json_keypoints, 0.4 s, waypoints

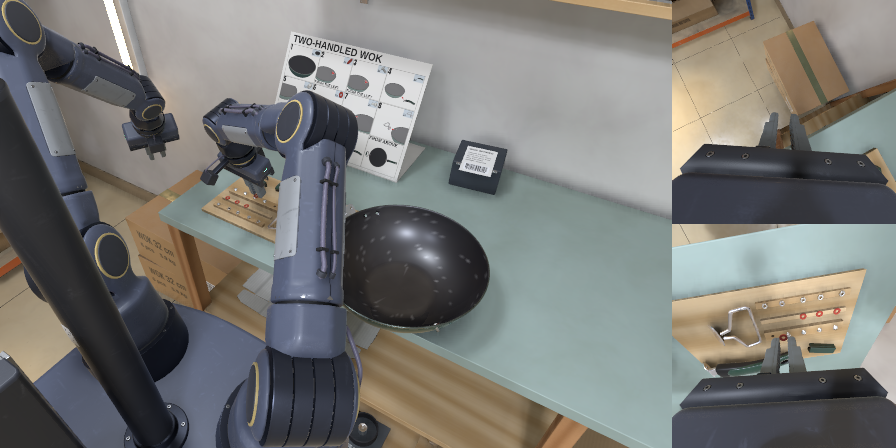R 484 221 78, 30 4 -95, 5 100 6, 11. L 450 504 101, 26 41 -88, 85 -53 0, 16. Base. Camera -153 -374 746, 63 38 -67, 52 -85 0
{"right": {"points": [447.5, 215.9, 192.5, 483.0, 205.4, 77.4, 484.3, 235.8, 79.1]}, "left": {"points": [419.8, 454.3, 205.8, 465.9, 494.0, 100.8, 435.0, 513.1, 100.7]}, "base": [0.0, 0.0, 0.000]}

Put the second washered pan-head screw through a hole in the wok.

{"right": {"points": [447.8, 137.0, 221.0, 471.3, 155.6, 103.9, 480.9, 180.7, 113.3]}, "left": {"points": [440.4, 364.7, 207.4, 486.2, 404.5, 102.3, 455.1, 423.3, 102.2]}, "base": [0.0, 0.1, 0.000]}
